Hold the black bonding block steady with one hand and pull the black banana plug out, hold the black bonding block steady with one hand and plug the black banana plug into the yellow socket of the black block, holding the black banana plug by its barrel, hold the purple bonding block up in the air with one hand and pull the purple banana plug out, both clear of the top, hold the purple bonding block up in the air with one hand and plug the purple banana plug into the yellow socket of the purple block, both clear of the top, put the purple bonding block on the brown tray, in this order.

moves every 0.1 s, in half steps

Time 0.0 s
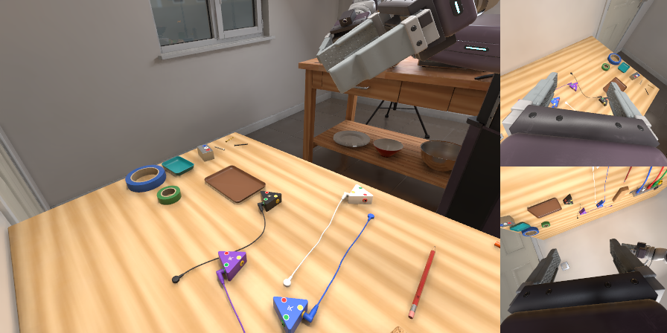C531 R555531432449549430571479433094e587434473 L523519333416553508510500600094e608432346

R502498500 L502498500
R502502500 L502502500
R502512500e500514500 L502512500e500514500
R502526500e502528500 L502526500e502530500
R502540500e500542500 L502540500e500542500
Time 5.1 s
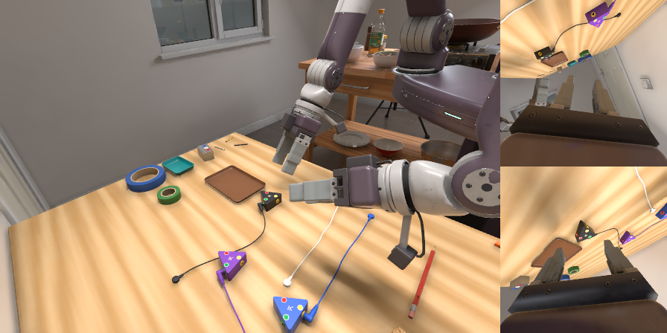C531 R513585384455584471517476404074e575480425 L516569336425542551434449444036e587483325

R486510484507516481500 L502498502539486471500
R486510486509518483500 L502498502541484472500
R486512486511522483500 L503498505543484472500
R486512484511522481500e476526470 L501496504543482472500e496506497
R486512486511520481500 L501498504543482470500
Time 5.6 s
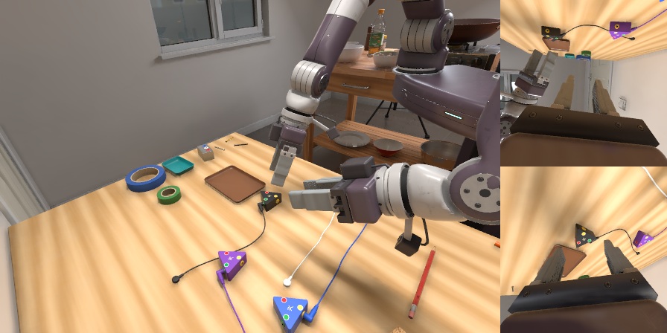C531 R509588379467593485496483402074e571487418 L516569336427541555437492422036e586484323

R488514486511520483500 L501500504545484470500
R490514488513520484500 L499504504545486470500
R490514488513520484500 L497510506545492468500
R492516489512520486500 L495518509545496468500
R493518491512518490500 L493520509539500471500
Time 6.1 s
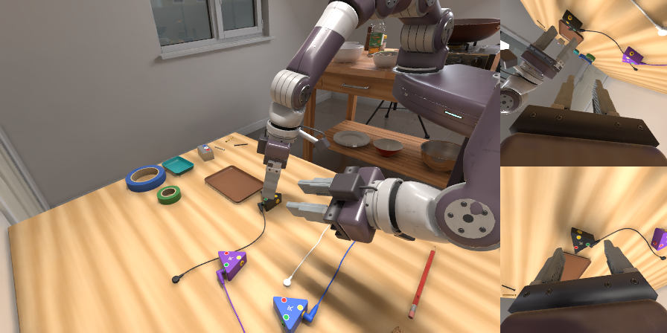C531 R506593375480598501476496403074e565499412 L515572337433537564450541424036e583489320

R497516495509516491500 L495514507530502476500
R500510500505510495500 L499508506518500485500
hold
L501498504500500500500
hold
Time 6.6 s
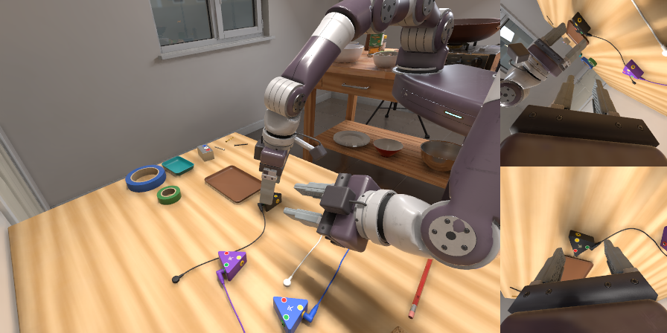C531 R506595375484598506470500405074e564505409 L514574338437536569454554430036e580494319

hold
hold
R501498504 L502496502
R503496505 L503494505
R503496505
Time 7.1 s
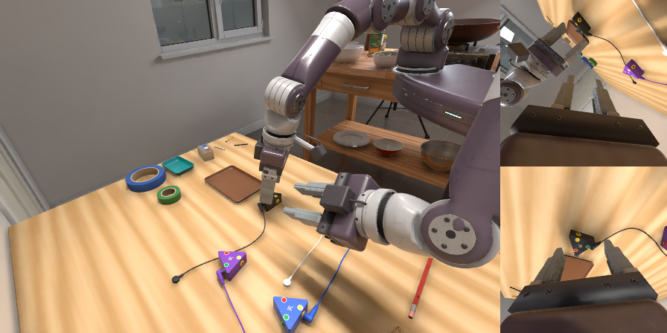C531 R506595375484598506470500405074e564505409 L514574338437536569454554429036e580493319

hold
hold
R506512499498502500482
R510524498
R510534499
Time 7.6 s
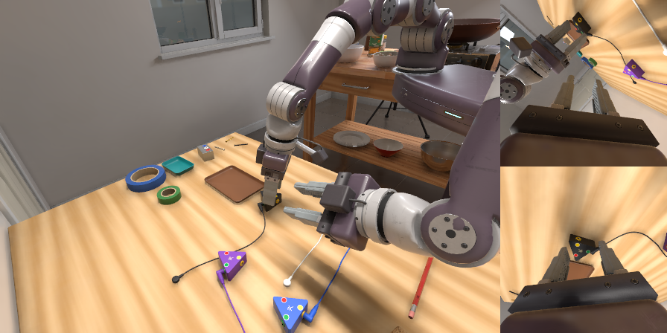C531 R507598375484599505469500405056e564506409 L514574338437536569454554429036e580493319

R506536501
R504532503
R502522502
R502510502
R502502502
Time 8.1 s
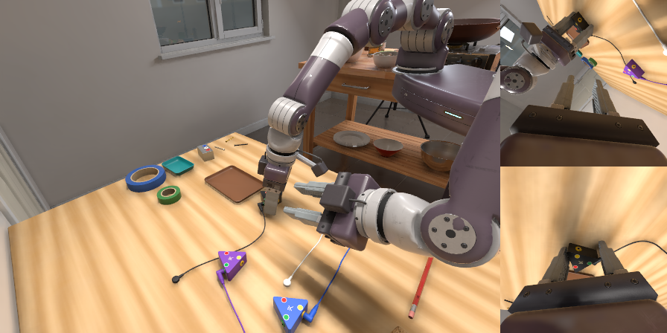C531 R507605375484599505469500405056e563511408 L514574338437536569454554429036e580493319

hold
R502498502500500502460
R502498502500500502460
R502498502500500500460
R502498502500500500490
R502498502500500500490
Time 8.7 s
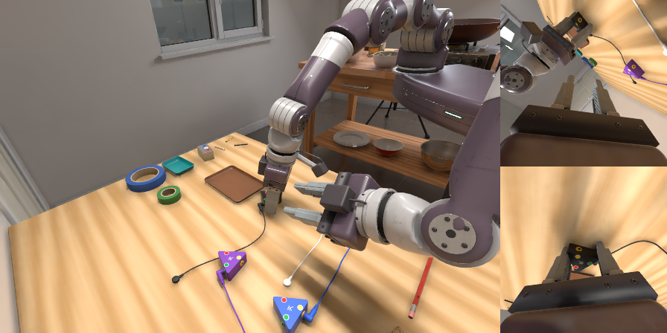C531 R507605375483598505469500405048e563511408 L514574338437536569454554429036e580493319

R502498502500500500490
hold
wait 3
R502490502496490501500 L499508510505502491500
R504484503491478503500 L495518518511502479500
R503482505487466504500 L492528527515502470500
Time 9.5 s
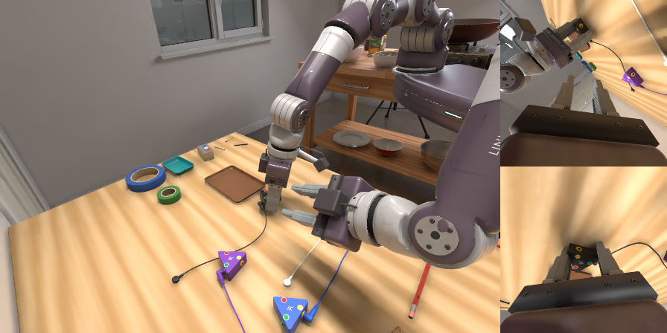C531 R507603375482598499480496402048e563508410 L513577340441538571459562433036e579495319

R505484507483456506500 L491532531517502466500
R507486507481450505500 L491534535520504462500
R505490507483450506500 L491532535520504461500
R505492505483450506500 L490530537520504461500
R503492505481450507500 L492528537520502462500
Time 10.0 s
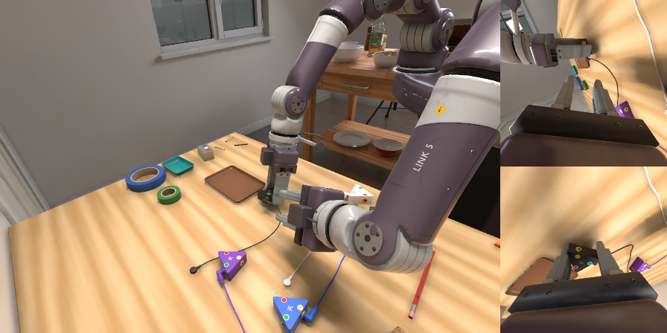C531 R508601376481595476525481405048e563500417 L510586350458542581482583448036e572504322

R503494507481450507500 L492528539520502462500
R503496507481450505500 L492524543520502462500
R503498507481448505500 L489522545517502466500
R501496506481450505500 L489520547514502474500
R501498504485458506500 L490518543508502485500
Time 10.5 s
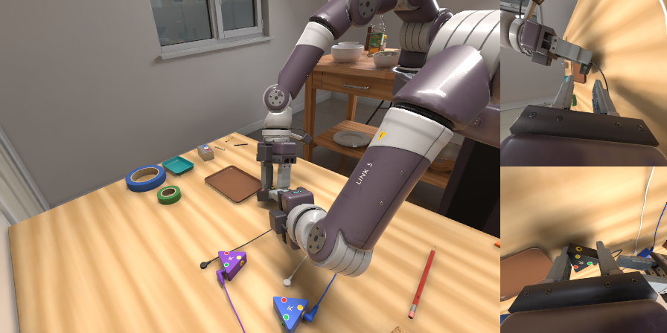C531 R508600377492589455564470429048e561503426 L507592361472539588507592461036e566516328

R503498505487468504500 L490512537
R504498503493482503500 L495506521
hold
hold
R502498502
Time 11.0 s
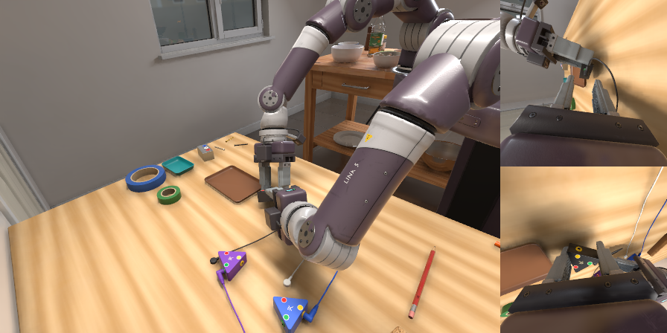C531 R509600377496587451572469438048e560505428 L506594365472539588508592462036e565519330

hold
hold
hold
hold
L501508518500498498482
L499518534500496498500
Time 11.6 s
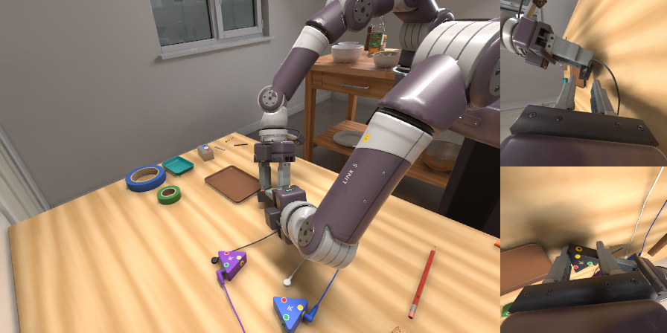C531 R508600377495587451572469438048e559505428 L506595367472539588509592462018e564519331

L496518538
L494510529
L495506519
L498504514
L501502508
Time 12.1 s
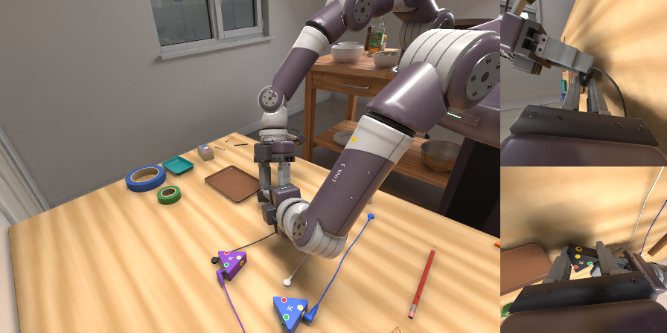C531 R508600377496587451572469438048e559505428 L504598373471539588509592462018e563521335

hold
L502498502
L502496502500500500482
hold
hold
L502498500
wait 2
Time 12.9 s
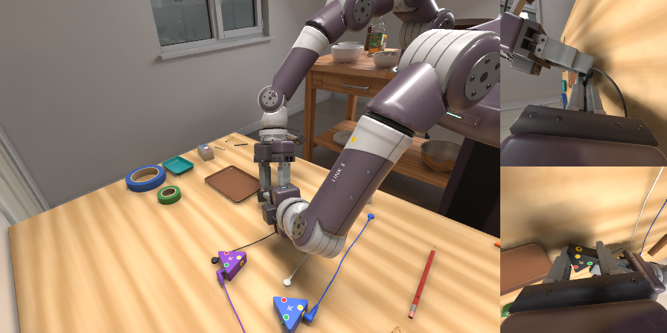C531 R508600377496587451572469438048e559505428 L504598373471539588509592462007e563521335

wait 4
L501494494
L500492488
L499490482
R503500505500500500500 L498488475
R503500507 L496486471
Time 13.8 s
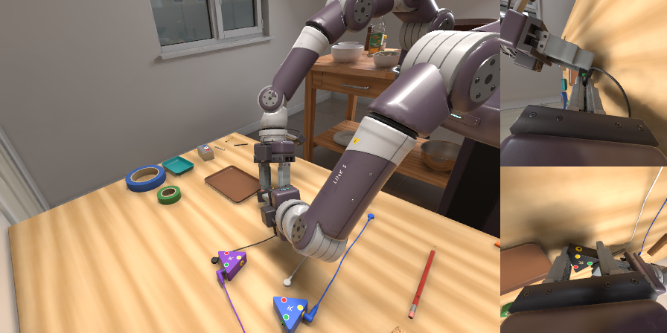C531 R508600377496587450572468438048e560505428 L504597370471539588510592462007e563521333

R501498504500502498500 L498486475
R502496502501510494500 L499490482500496502500
R502496500503522490500 L500492486500494502500
R503496496504536486500 L504490484500490502500
R503496496505546481500 L507488481499488504500
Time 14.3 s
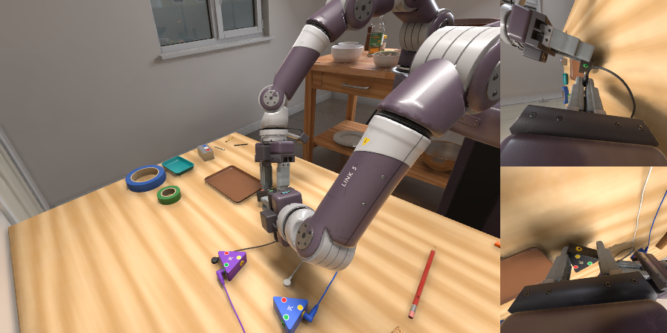C531 R508600377494588453559465427048e560504427 L503595364467539586510592463007e565519330

R503494496506550477500 L509488481499486504500
R501494496505550477500 L508490485499486504500
R499496496507550479500 L508492489497486504500
R499496496507550479500 L509492493497486504500
R498494498505552479500 L510492498497486504500
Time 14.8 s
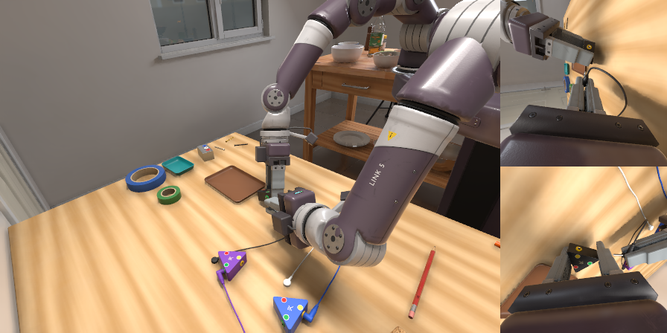C531 R508600375493592461513462408048e559502423 L505593360455538580512592463007e567513328

R498496498505552479500 L512494502497488504500
R498496498506552477500 L511496506497488504500
R498496498506550477500 L513500510497486504500
R496496497505550479500 L510500516497486504500
R496498499505552479500 L509502520497486504500
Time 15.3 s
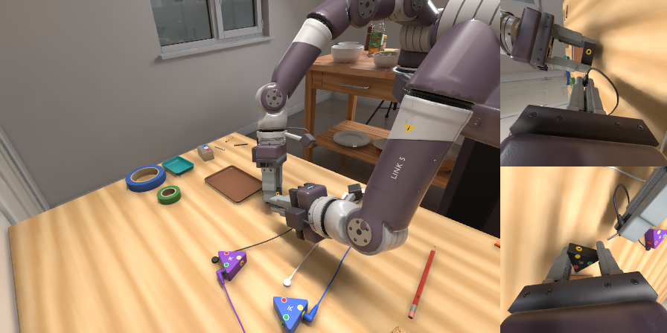C531 R507599374496595468462469413048e558503420 L507593361444538573513592462007e568508330

R496498499506552477500 L509504524495486503500
R496496499505550479500 L506506525495486503500
R498496502505540482500 L502506525497490504500
R498498502504530488500 L503504523497492504500
R500498502501516494500 L502502512
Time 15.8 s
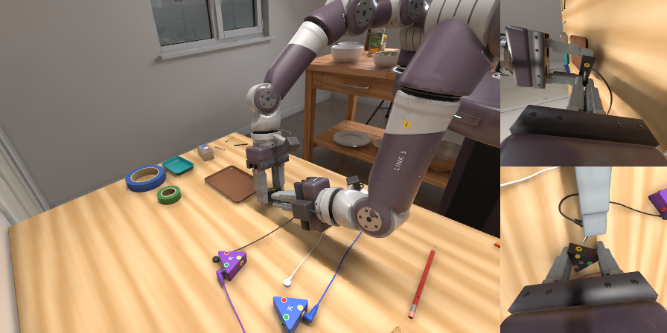C531 R506599374502596473427482434048e556507419 L509595366435538566515591461007e568506335

R502498500500506498500
hold
R502498502
hold
hold
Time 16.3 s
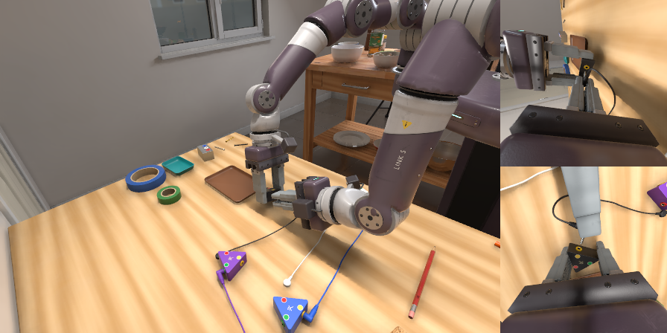C531 R506599374502596473425483436048e556507419 L509595367435539565515591461007e567506335

hold
hold
hold
hold
hold
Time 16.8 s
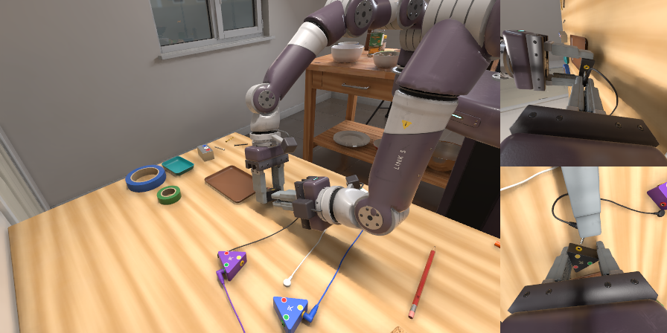C531 R506599374502596473425483436048e556507419 L509595367435539565515591461007e567506335

hold
hold
L501498504
L499500508502500500500
L499504510
L499504510
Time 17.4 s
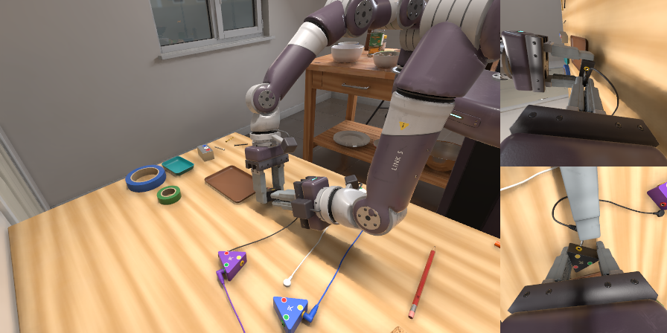C531 R506599374502596473425483436048e556507419 L508595368435538566515591462007e567507336

L501504510
L501504510
L500504512
R502496500 L500502512
L500502512
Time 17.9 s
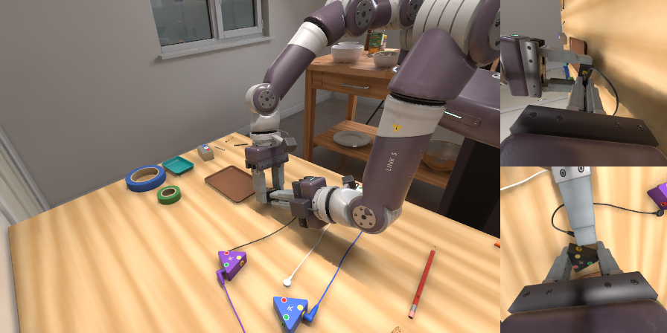C531 R506599374502596473425483436048e556507419 L508597370435538566515591462007e566508338

R502496498498500500500 L500502514500502500500
R503496496 L500504516
R503494496 L498504516
R503492494 L500504514
R503490492496502499500 L500504516
